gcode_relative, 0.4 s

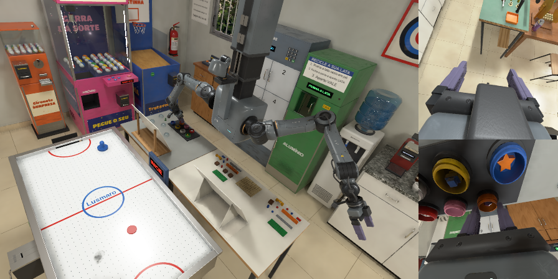R -56 -742 58, -46 -5 -88, 11 -99 0, 39. L -50 892 453, -10 70 -71, 99 14 0, 94. Base. Camera 968 933 1322, -52 -61 -60, -82 56 13

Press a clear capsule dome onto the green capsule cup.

T1 G91 G1 X-0.1 Y0.1 Z9.6
